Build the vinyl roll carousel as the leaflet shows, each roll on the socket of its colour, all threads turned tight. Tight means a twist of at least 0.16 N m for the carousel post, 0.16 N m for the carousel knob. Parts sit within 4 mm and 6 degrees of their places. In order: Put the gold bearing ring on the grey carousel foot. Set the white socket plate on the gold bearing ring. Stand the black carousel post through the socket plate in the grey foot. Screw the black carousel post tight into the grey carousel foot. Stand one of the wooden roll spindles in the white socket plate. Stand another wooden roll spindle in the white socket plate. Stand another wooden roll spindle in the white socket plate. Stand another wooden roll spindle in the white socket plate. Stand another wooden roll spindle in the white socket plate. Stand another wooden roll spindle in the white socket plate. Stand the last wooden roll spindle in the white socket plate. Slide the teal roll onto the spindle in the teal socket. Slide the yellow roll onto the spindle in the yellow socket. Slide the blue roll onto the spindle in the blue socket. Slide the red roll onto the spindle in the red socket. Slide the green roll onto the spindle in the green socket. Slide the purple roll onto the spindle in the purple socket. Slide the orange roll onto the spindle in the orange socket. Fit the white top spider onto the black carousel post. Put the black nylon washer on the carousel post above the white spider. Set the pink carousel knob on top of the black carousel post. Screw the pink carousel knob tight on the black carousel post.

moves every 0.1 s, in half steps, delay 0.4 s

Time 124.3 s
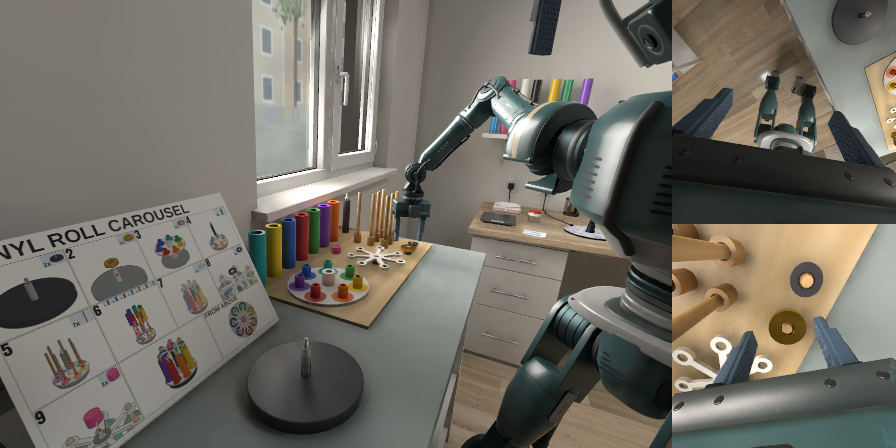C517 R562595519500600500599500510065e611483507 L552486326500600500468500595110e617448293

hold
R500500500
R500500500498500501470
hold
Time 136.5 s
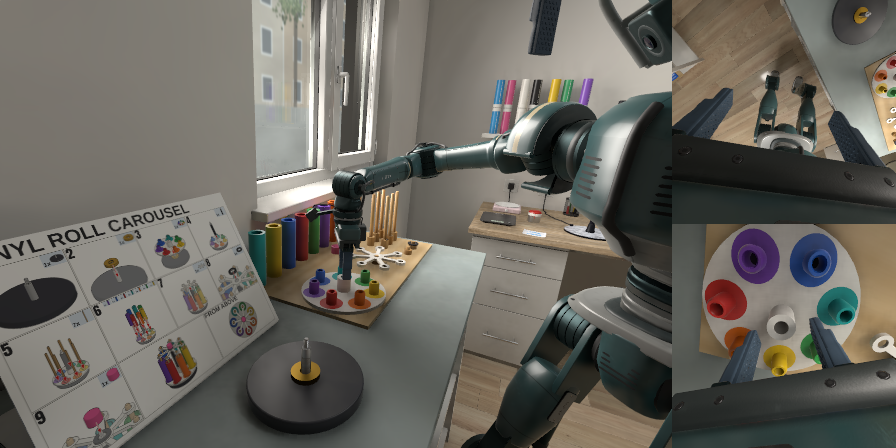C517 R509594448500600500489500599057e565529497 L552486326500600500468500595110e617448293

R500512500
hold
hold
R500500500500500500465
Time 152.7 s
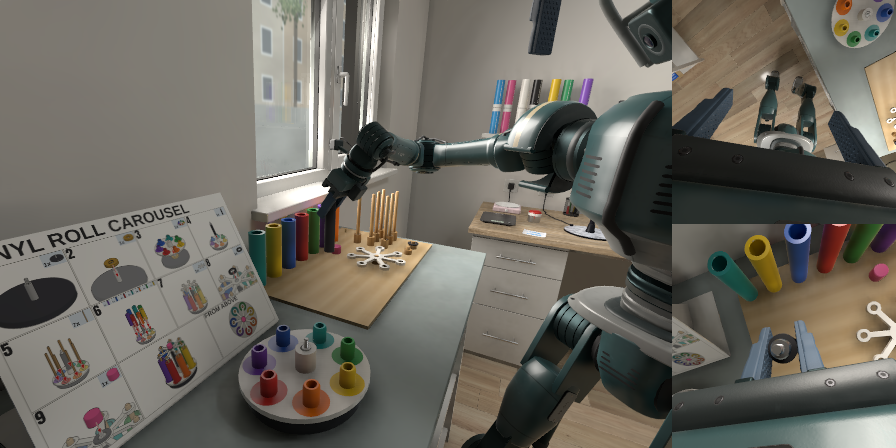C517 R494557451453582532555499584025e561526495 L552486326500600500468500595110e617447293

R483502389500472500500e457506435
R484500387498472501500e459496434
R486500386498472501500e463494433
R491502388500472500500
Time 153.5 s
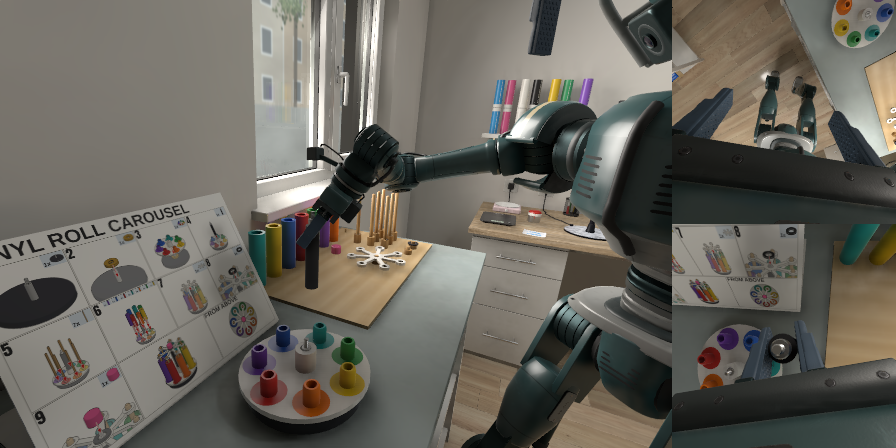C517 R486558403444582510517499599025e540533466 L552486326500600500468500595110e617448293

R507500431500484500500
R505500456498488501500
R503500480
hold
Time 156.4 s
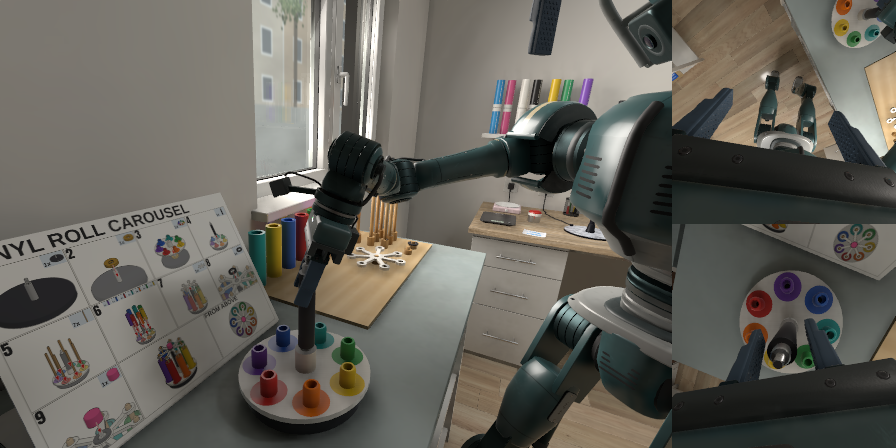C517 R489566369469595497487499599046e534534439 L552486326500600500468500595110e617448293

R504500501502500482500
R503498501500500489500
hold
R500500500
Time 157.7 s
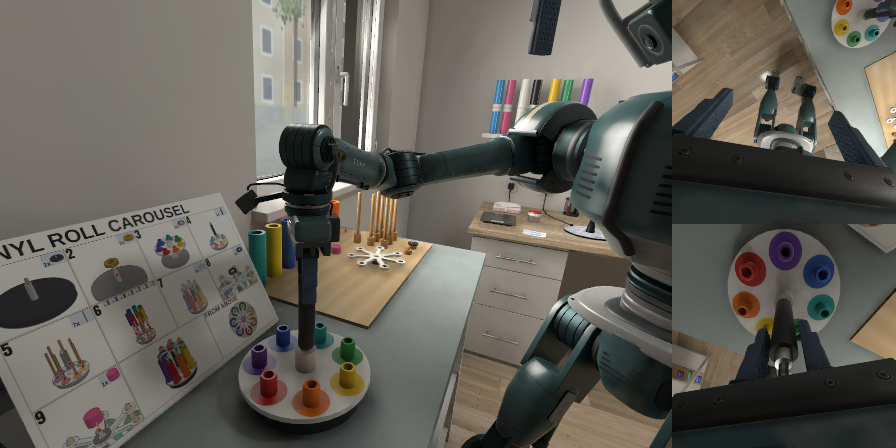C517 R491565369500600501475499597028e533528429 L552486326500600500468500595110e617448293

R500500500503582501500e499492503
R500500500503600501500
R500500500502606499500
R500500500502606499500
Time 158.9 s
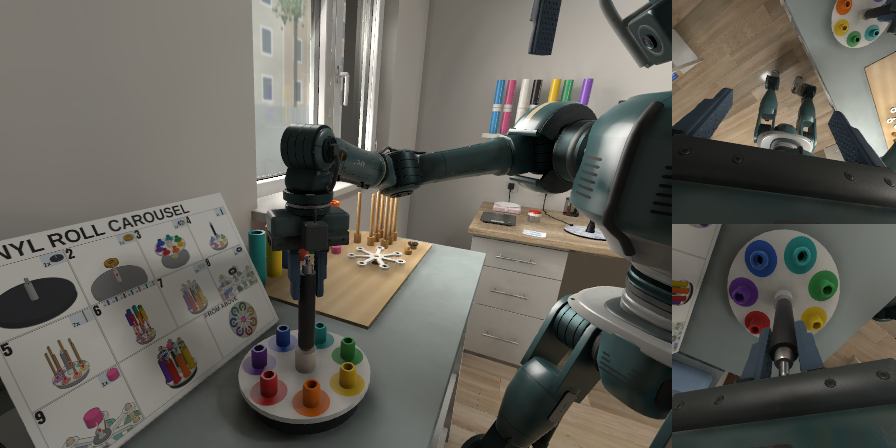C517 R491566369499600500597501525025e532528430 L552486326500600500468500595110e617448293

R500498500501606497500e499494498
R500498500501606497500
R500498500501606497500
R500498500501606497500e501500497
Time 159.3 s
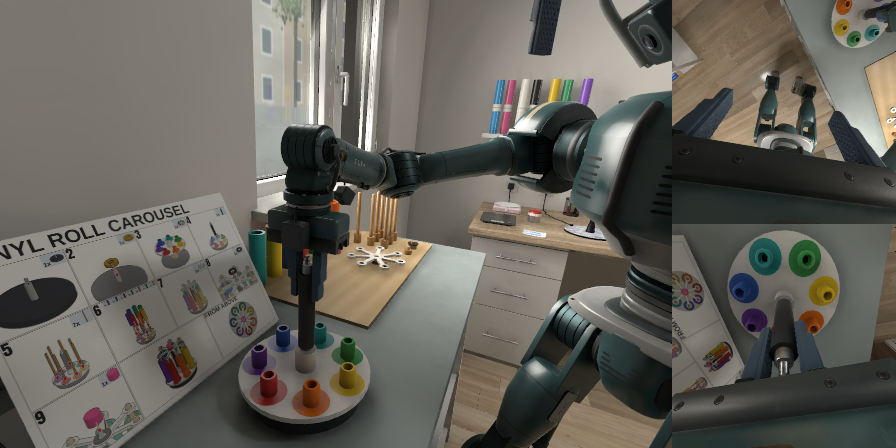C517 R491566369499600501581501441025e533529430 L552486326500600500468500595110e617448293

R500498500501606497500e498490501
R500498500501606497500
R500498500501606497500
R500498500501606497500e501498497
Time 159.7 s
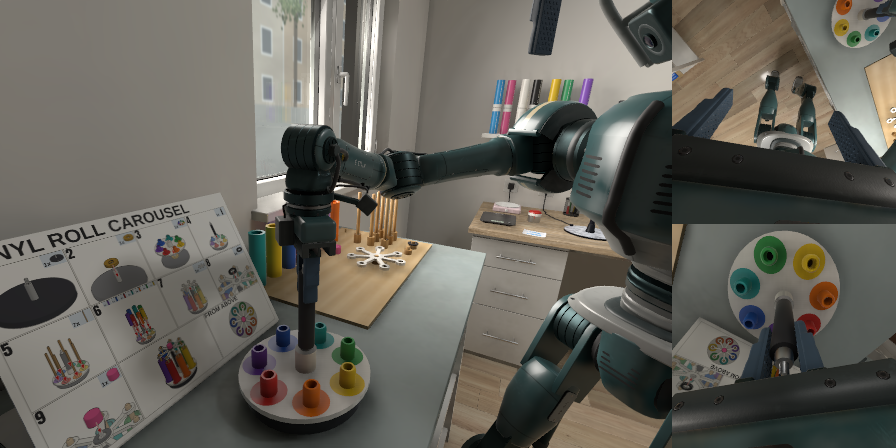C517 R491566369499600501525501403025e533529430 L552486326500600500468500595110e617447293

R500498500499606498500
R500498500499608498500
R500498500499606498500
R500498500499606498500
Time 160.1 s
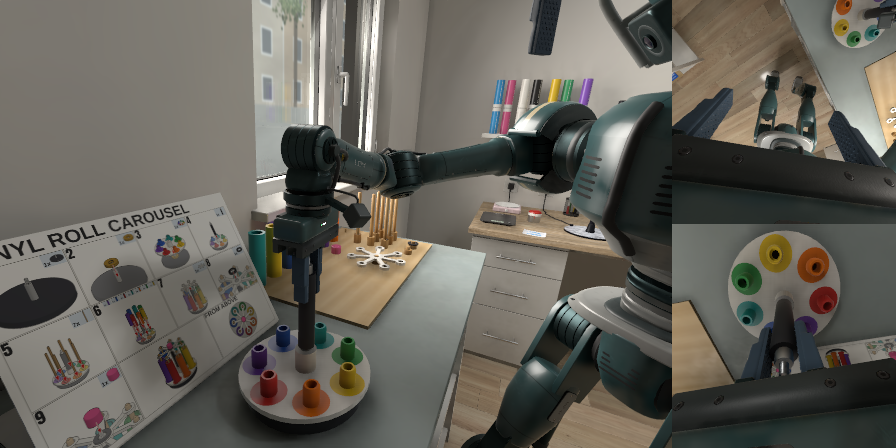C517 R491566369499600501450500414025e533529430 L552486326500600500468500595110e617448293

R500498500499598498500
R500498500499562498500
hold
hold
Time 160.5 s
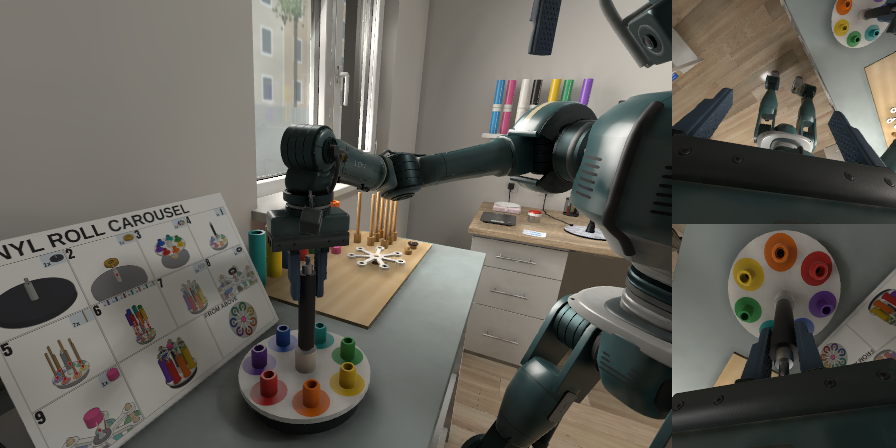C517 R491566369499600501403499475025e533529429 L552486326500600500468500595110e617448293

hold
R500498500499500498511
hold
hold
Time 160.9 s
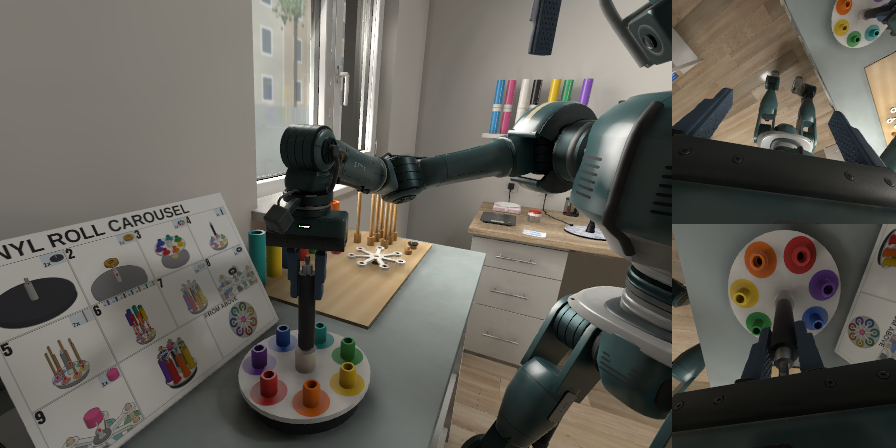C517 R491566369499600501401499512025e533531428 L552486326500600500468500595110e617448293

hold
R500500500500476500500
R500500500500434500500
R501500502500406500500
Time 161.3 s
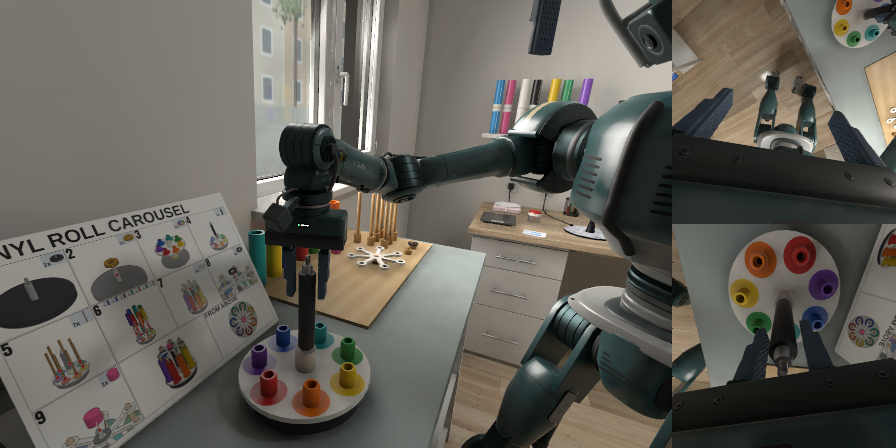C517 R491565369500600501401500512036e533530428 L552486326500600500468500595110e617448293

R501500502500398500500
R500500500498394501500
R499500498497394499500
R500500500500394500500
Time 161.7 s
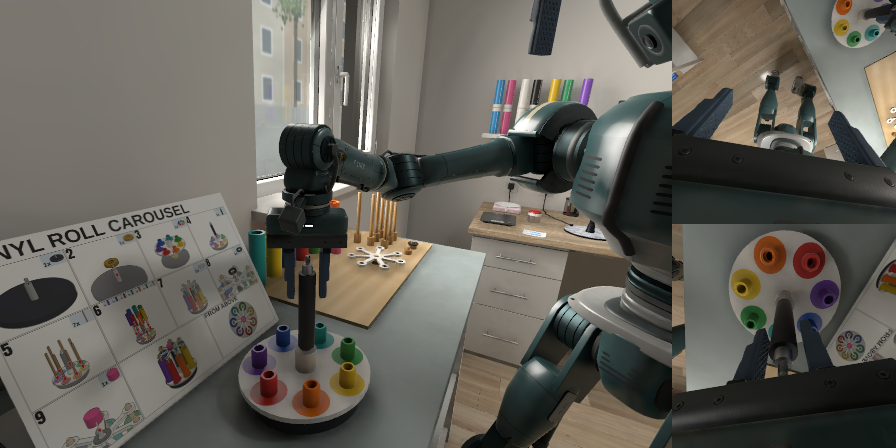C517 R491565369500600501404500472036e533529429 L552486326500600500468500595110e617448293

R500500500500394500500
R500500500500394500500
R500500500498394501500
R500500500498394501500
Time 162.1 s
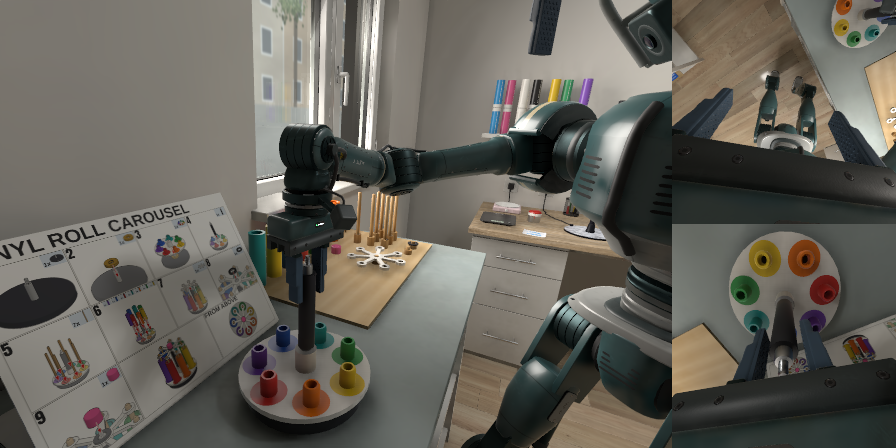C517 R491565369500600501451501413036e532526430 L552486326500600500468500595110e617448293

R500498500499394498500
R500500500500394500500
R500500500498394501500
R500500500500396500500
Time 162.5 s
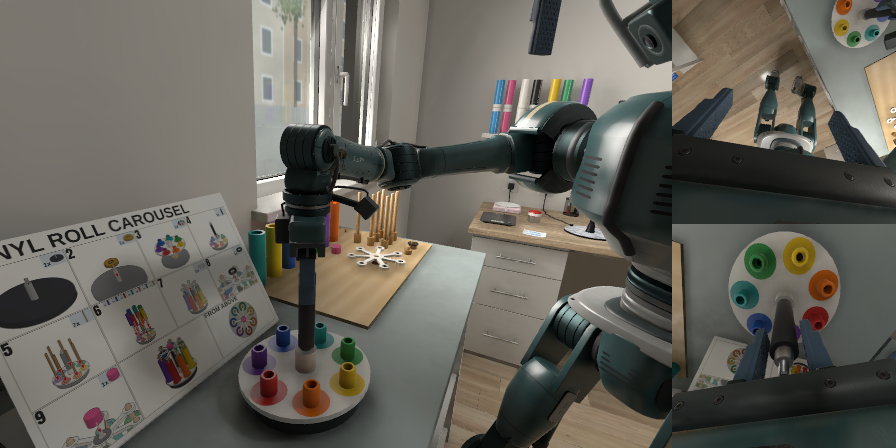C517 R491566369500600501528501404036e532524431 L552486326500600500468500595110e617448293

R500498500500396500500
R500500500500394500500
R500500500499394498500
R500500500499394498500
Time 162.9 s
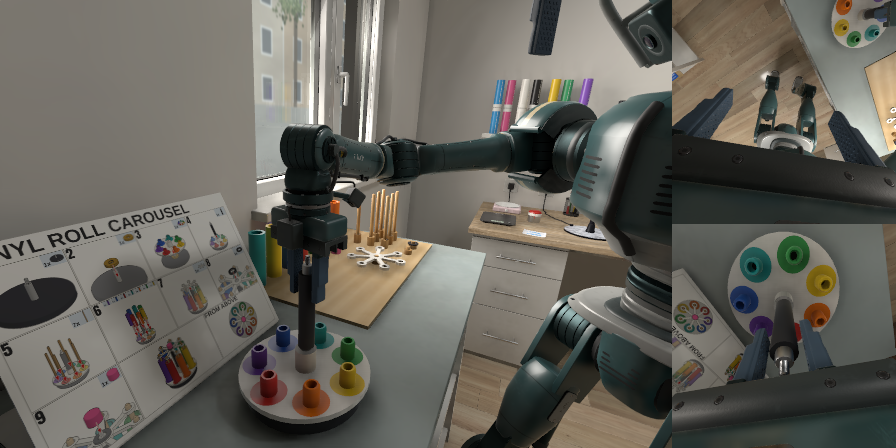C517 R491565369500600501587501451036e531522431 L552486326500600500468500595110e617448293

R500500500498396501500
R500500500498394501500
R500500500500394500500
R500500500500394500500
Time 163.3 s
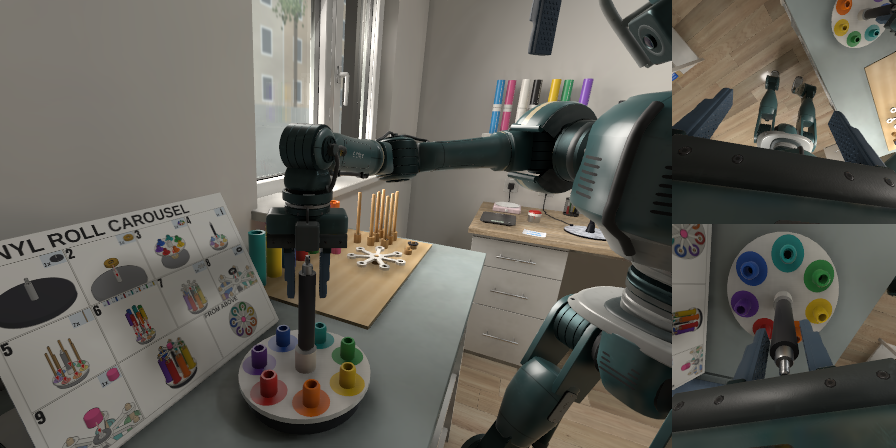C517 R491566369500600501596499527036e531521431 L552486326500600500468500595110e617448293

R500500500499394498500
R500500500499396498500
R499500498498394501500
R500498500498418501500
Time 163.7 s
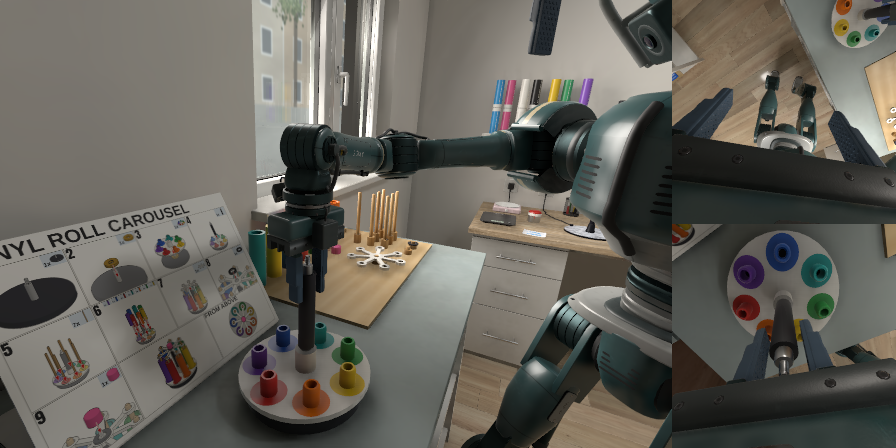C517 R491566369500600501549499587036e531519432 L552486326500600500468500595110e617448293

R500500500500458500500
R500500500
hold
R500500500500500500478
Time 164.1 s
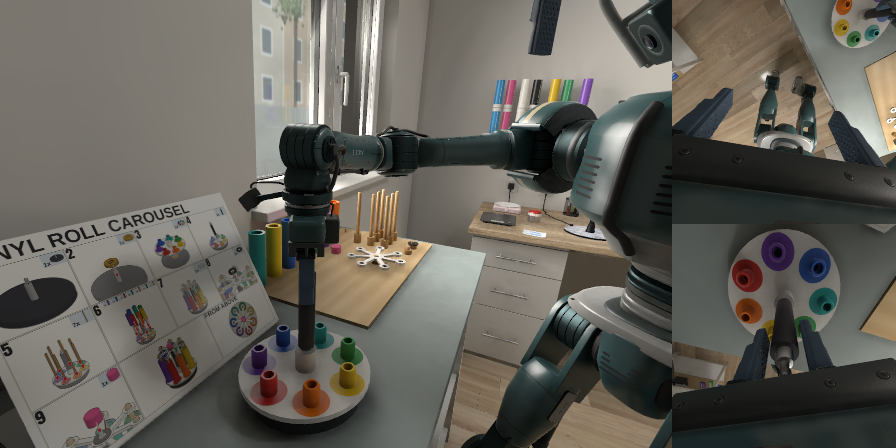C517 R491565369500600501480499598036e531518432 L552486326500600500468500595110e617448293

hold
hold
hold
hold
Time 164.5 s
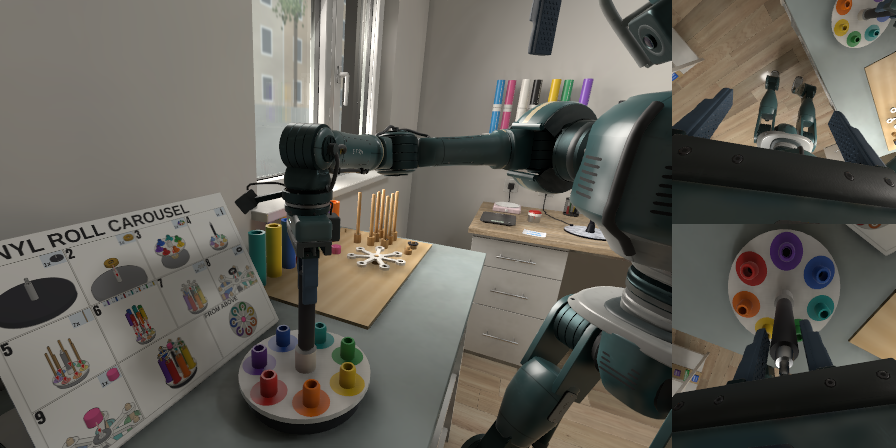C517 R491565369500600501475499597036e531518432 L552486326500600500468500595110e617448293

hold
R500500500500524500500
R500500500500566500500e502512499
R500500500500596500500
R500500500502604499500
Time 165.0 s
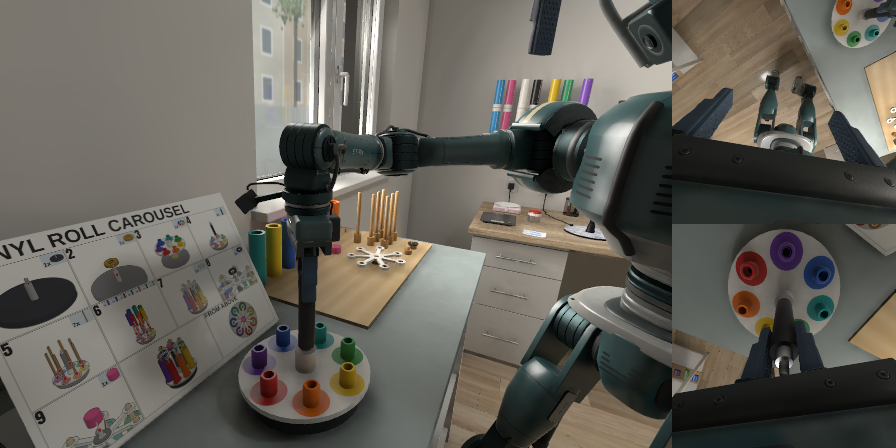C517 R491565369500600501475499597025e531518432 L552486326500600500468500595110e617448293

R500500500502606499500
R500500500502606499500
R500500500502606499500
R500500500502606499500
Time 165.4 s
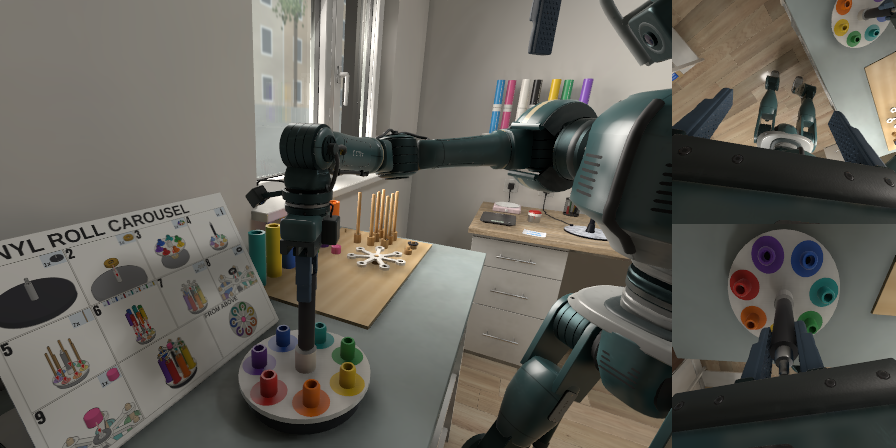C517 R491565369500600501525499597025e531520432 L552486326500600500468500595110e617447293

R500500500502606499500
R500500500502608499500
R500500500502606499500
R500500500501606497500
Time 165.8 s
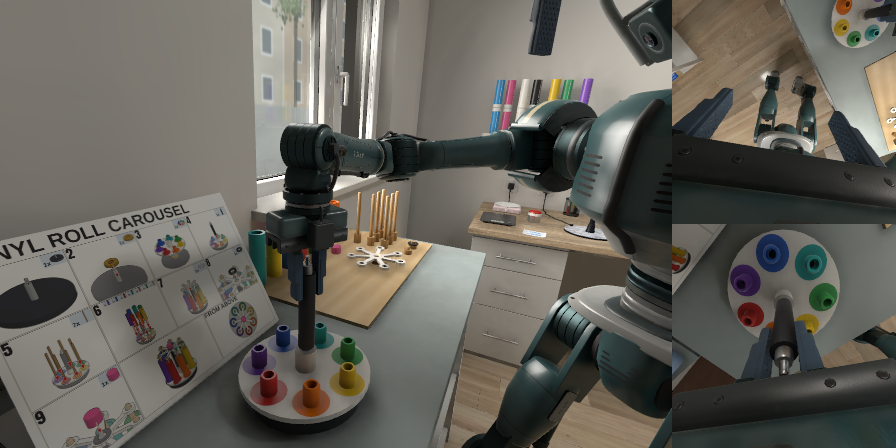C517 R491565369499600500590500543025e531521432 L552486326500600500468500595110e617447293

R500500500501606497500
R500500500501606497500
R500500500501606497500
R500500500501606497500
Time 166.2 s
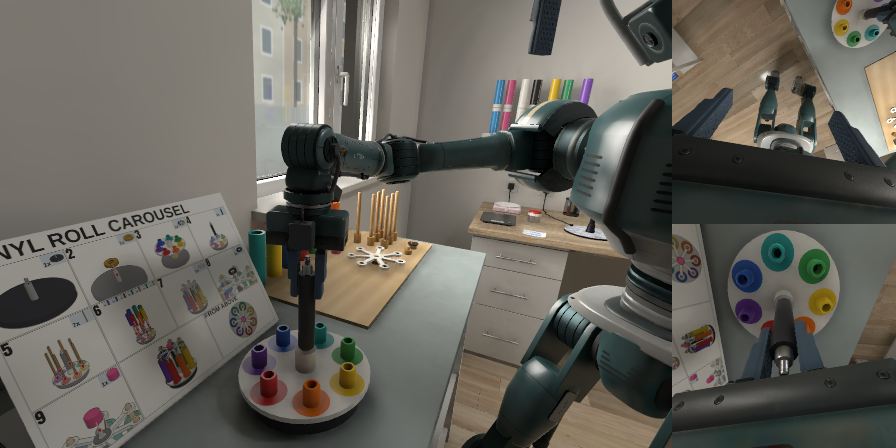C517 R491565369499600500594501466025e531522432 L552486326500600500468500595110e617447293

R500500500501606497500
R500500500501608497500e503516490
R500500500501606497500
R500500500501606497500
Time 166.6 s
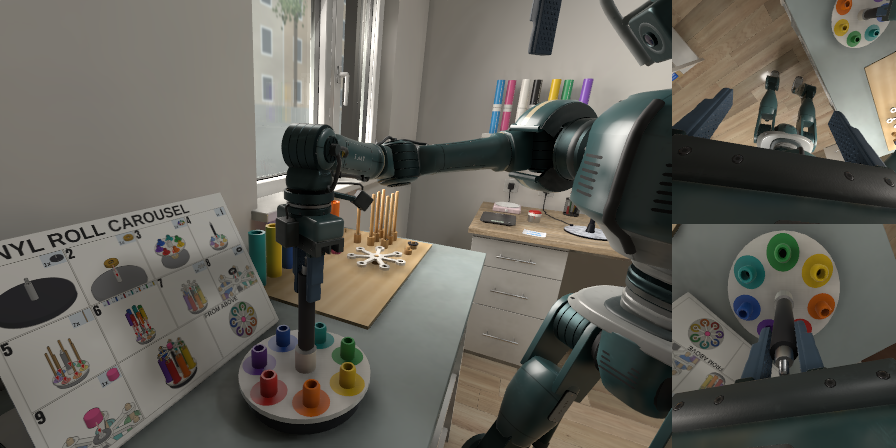C517 R491565369499600501552501414025e532523432 L552486326500600500468500595110e617447293

R500500500499606498500
R500500500499608498500
R500500500499606498500
R500500500499606498500
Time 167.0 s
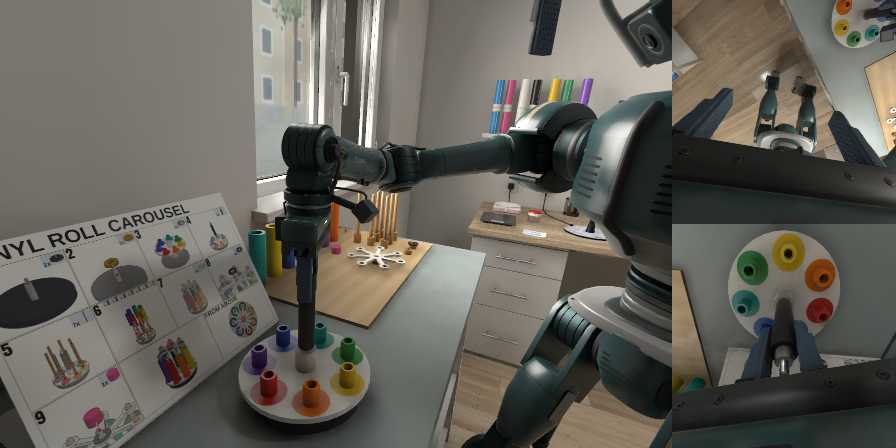C517 R491565369499600501476501403025e532526431 L552486326500600500468500595110e617448293

R500500500499606498500
R500500500499606498500
R500500500499582498500
R500500500499540498500
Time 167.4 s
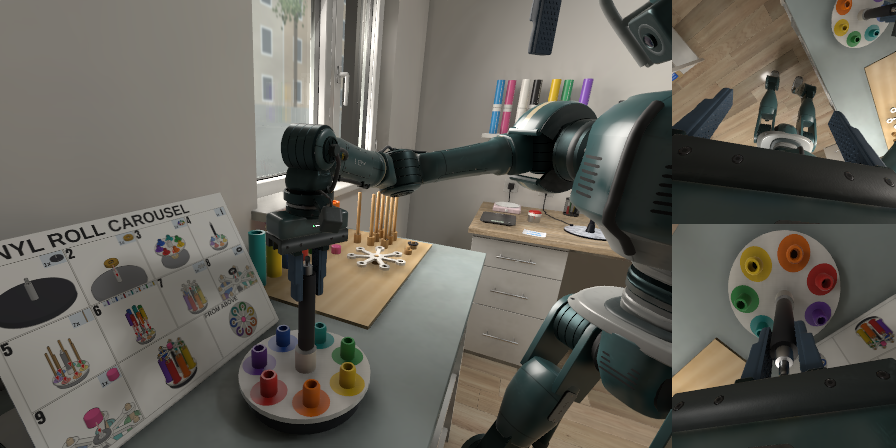C517 R491566369499600501414500448025e532528430 L552486326500600500468500595110e617447293

hold
hold
R500500500499500498511
hold
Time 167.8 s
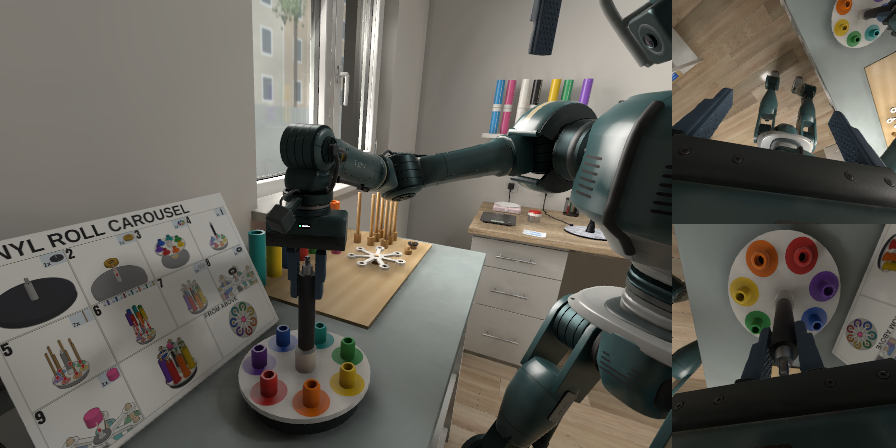C517 R491566369499600501401499512025e533529429 L552486326500600500468500595110e617447293

hold
hold
R500500500500492500500
R500500500500456500500
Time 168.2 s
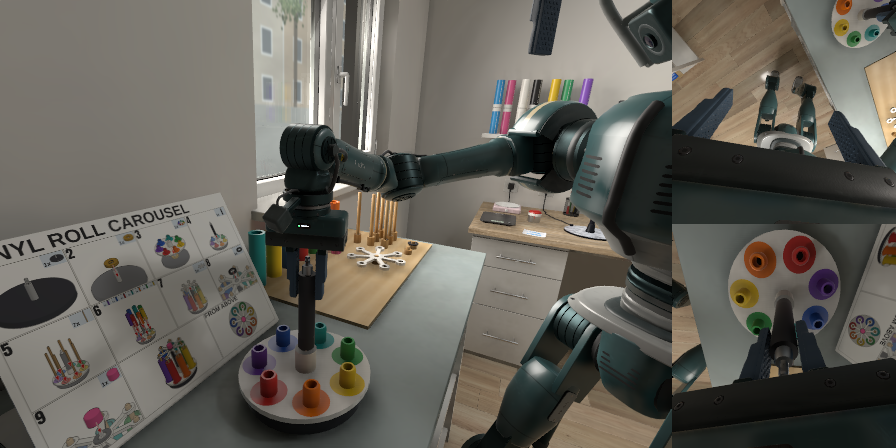C517 R491566369500600501401499513032e533530428 L552486326500600500468500595110e617447293

R501500502498418501500
R500498500498398501500
R500500500500394500500
R500500500500394500500
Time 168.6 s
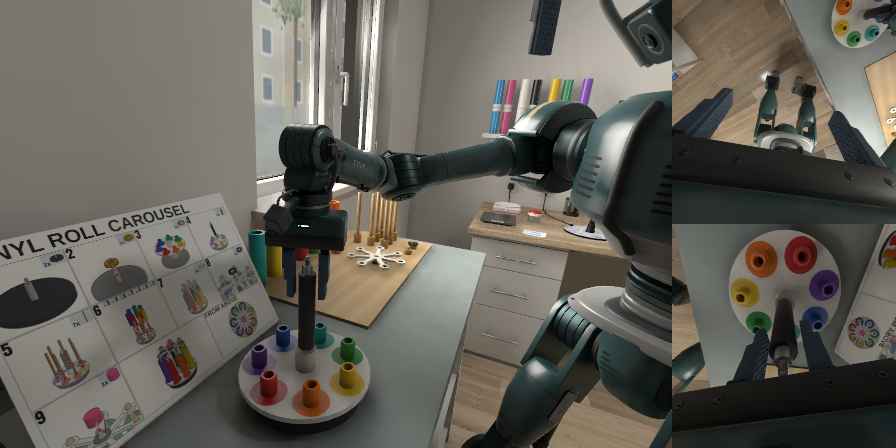C517 R491566369500600501400500500036e533529429 L552486326500600500468500595110e617447293

R500500500500394500500
R500500500500394500500
R500500500499396498500
R500500500497396499500
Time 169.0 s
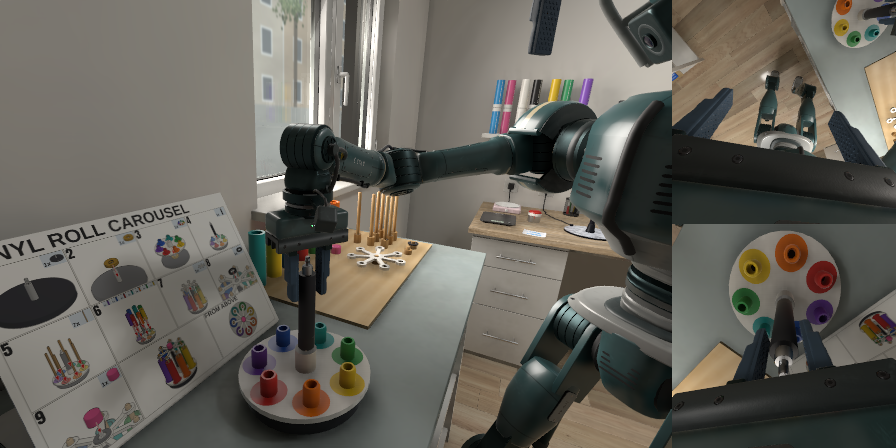C517 R491566369500600501428501431036e532527430 L552486326500600500468500595110e617447293

R500500500498394501500
R500500500498392501500
R500498500500394500500
R500500500500394500500e499500496
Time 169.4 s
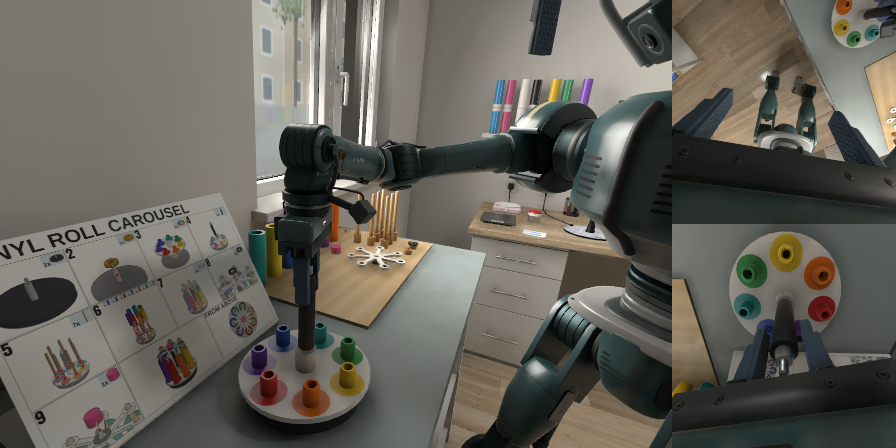C517 R491565369500600501497501400036e532524431 L552486326500600500468500595110e617447293

R500500500500394500500
R500500500500394500500
R500498500498394501500
R500500500497394499500
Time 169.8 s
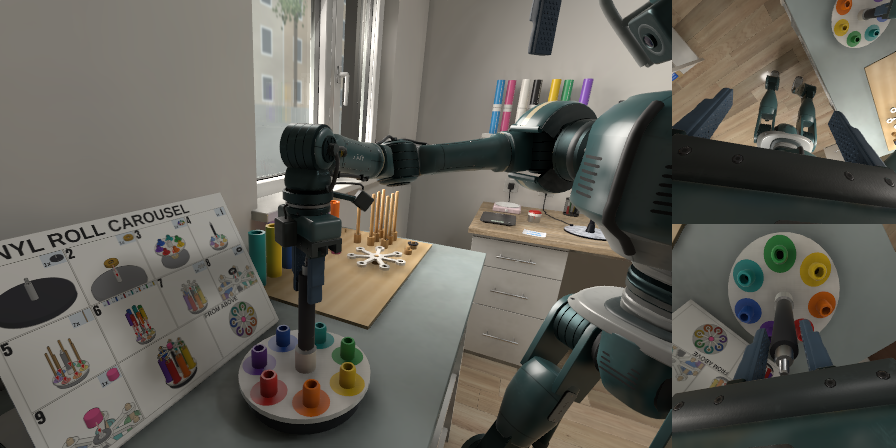C517 R491565369500600501562501421036e531523431 L552486326500600500468500595110e617447293

R500502500499394498500
R498500501500394500500
R500498500500394500500
R500500500500392500500
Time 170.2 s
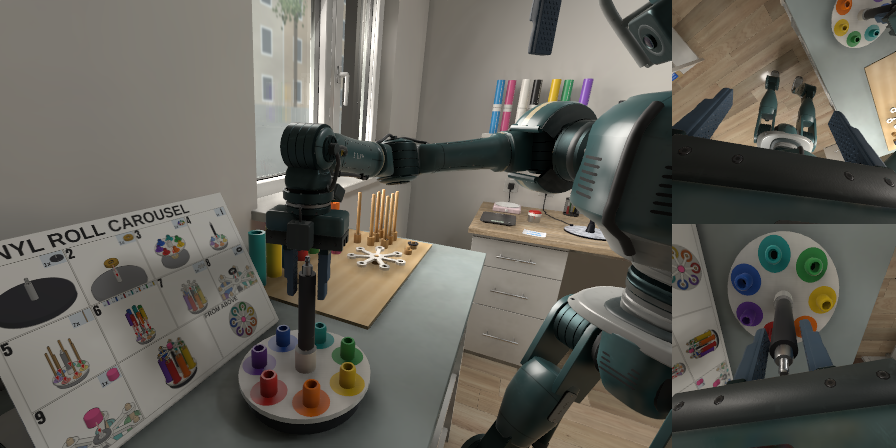C517 R491565369500600501599501488036e531522432 L552486326500600500468500595110e617448293

R500500500498394501500
R500500500498394501500
R500500500500394500500
R500500500500394500500
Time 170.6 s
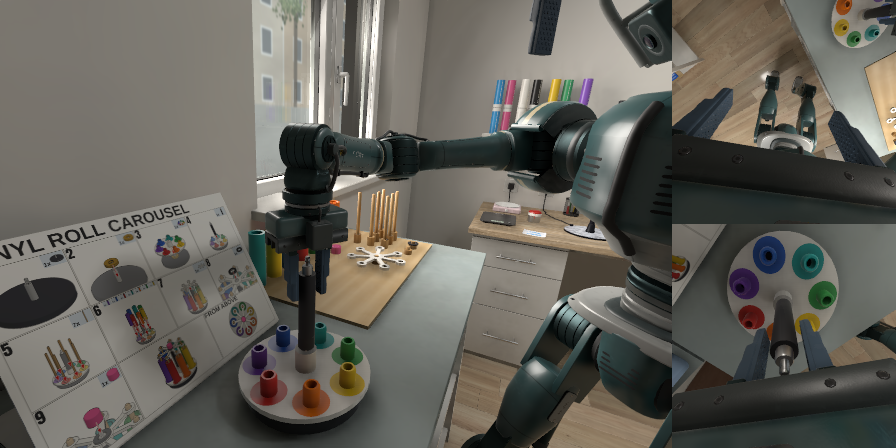C517 R491565369500600502572499570036e531520432 L552486326500600500468500595110e617448293

R499500498499400498500
R500500500500438500500
R502500499500478500500
R500500500
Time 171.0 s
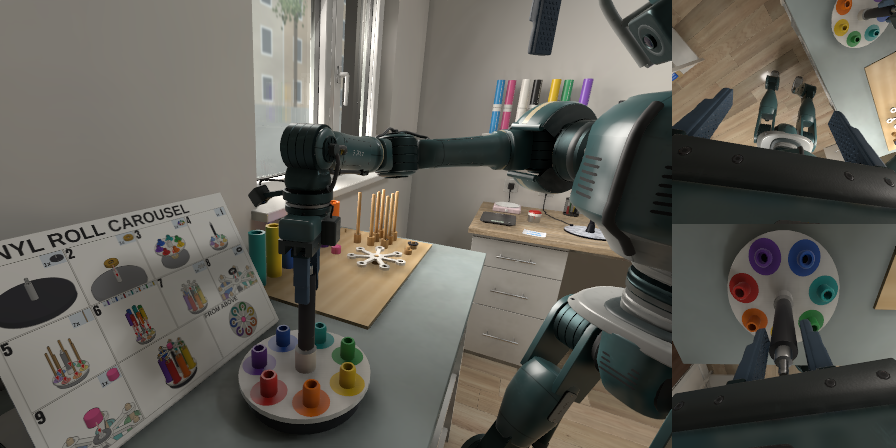C517 R491566369499600501512499599036e531519432 L552486326500600500468500595110e617448293

R500500500500500500478
hold
hold
hold
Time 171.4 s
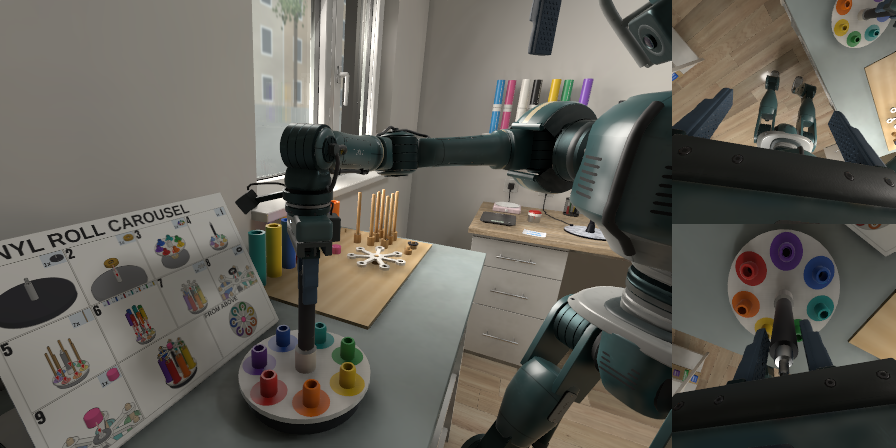C517 R491566369500600501474499597036e531518432 L552486326500600500468500595110e617448293

R500500500500508500500
R500500500500544500500
R500500500500582500500
R500500500500600500500
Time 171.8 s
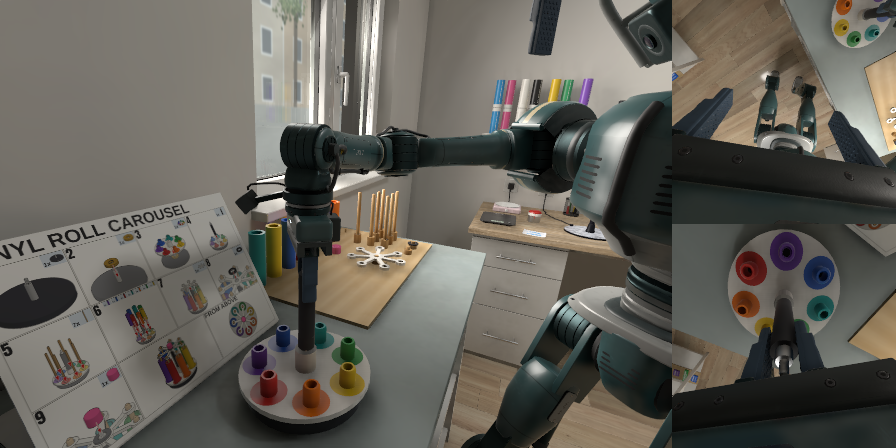C517 R491565369500600501474499597025e531518432 L552486326500600500468500595110e617448293

R500500500500604500500
R500500500502606499500
R500500500502606499500e502514495
R500500500502606499500
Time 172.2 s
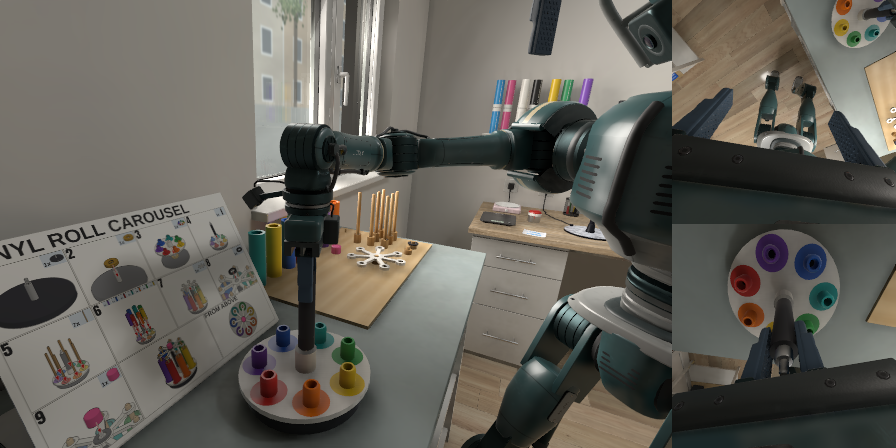C517 R491566369500600501515499599025e531519432 L552486326500600500468500595110e617448293

R500500500502606499500
R500500500502606499500
R500500500502608499500
R500500500502608499500
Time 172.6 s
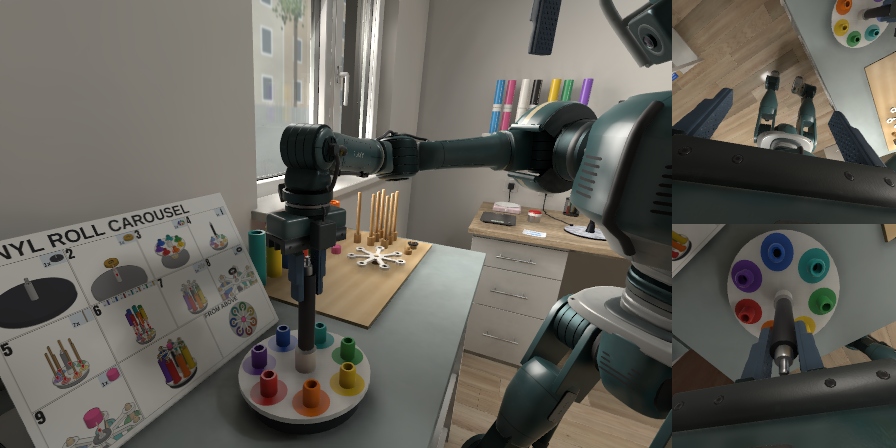C517 R491566369500600501585500552025e531521432 L552486326500600500468500595110e617447293

R500500500502606499500
R500500500501604497500
R500500500501606497500
R500500500501606497500
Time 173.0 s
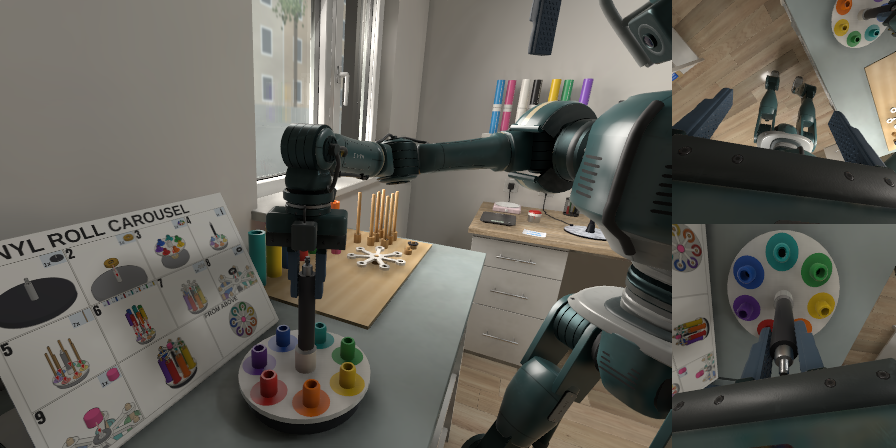C517 R491566369499600501597501476025e531522432 L552486326500600500468500595110e617447293

R500500500501606497500
R500500500501608497500
R500500500501606497500
R500500500501606497500
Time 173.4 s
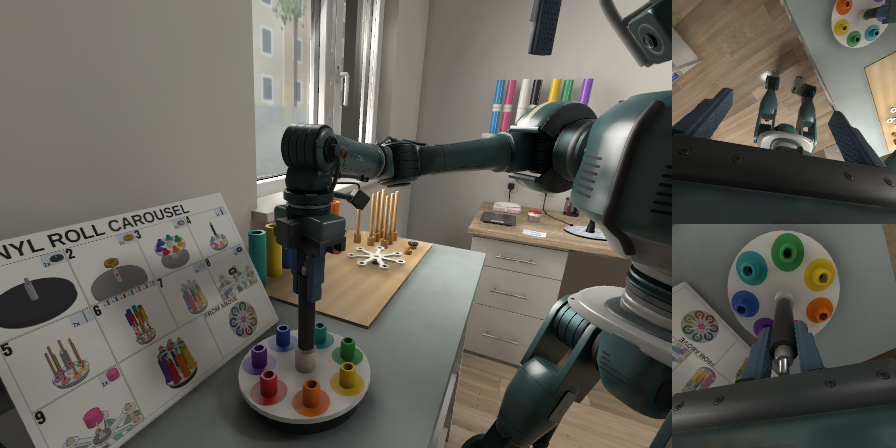C517 R491566369499600501560501420025e532523432 L552486326500600500468500595110e617447293

R500500500501606497500
R500500500501606497500
R500500500499606498500e502512493
R500500500499606498500
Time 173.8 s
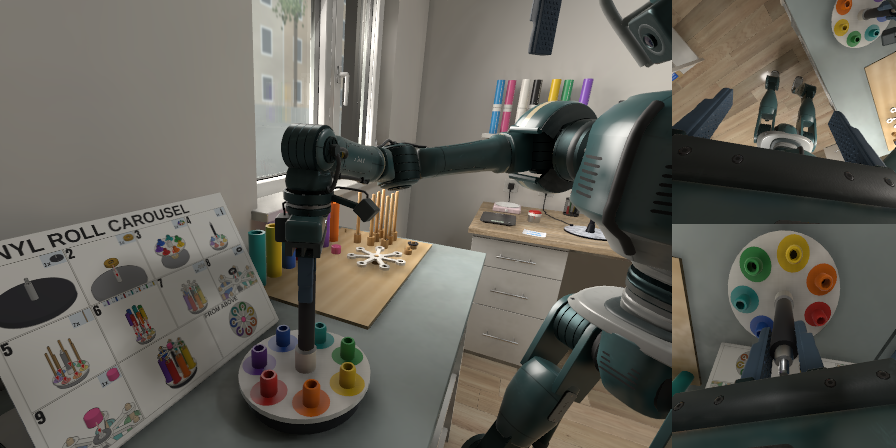C517 R491566369499600501476501403025e532525431 L552486326500600500468500595110e617447293

R500500500499606498500
R500500500499606498500
R500500500499598498500
R500498500499562498500
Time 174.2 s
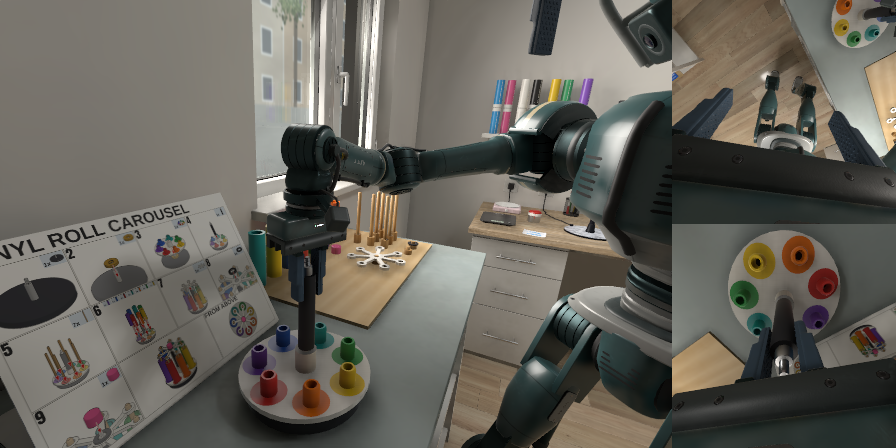C517 R491566369499600501415500448025e532527430 L552486326500600500468500595110e617448293

hold
R500498500499504498500
hold
hold
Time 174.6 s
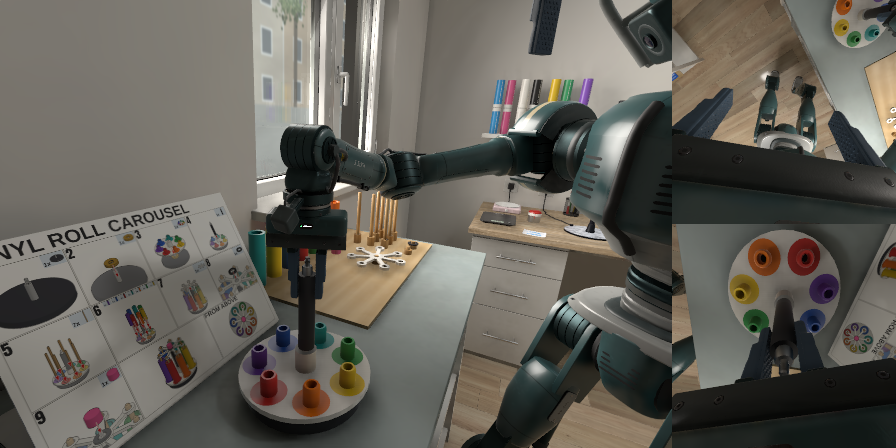C517 R491566369499600501400499508025e533529429 L552486326500600500468500595110e617448293

R500498500499500498511
hold
hold
hold
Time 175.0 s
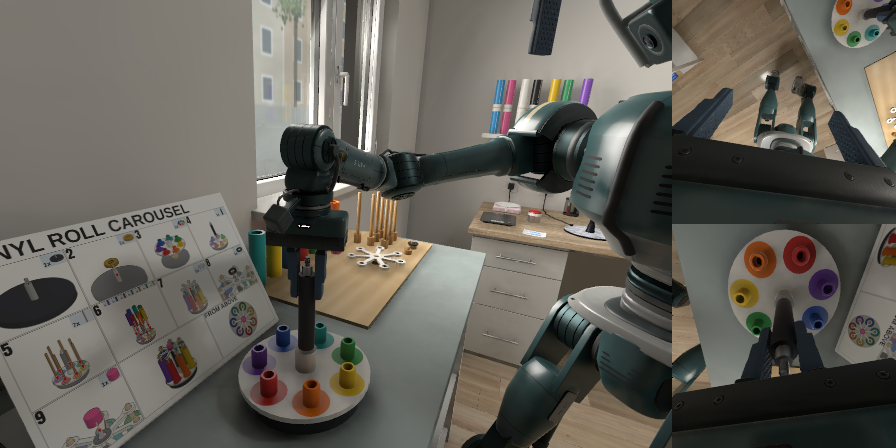C517 R491566369499600501401499513025e533529429 L552486326500600500468500595110e617448293

R500502500500492500500
R500502500500456500500
R500500500500416500500
R500500500500398500500
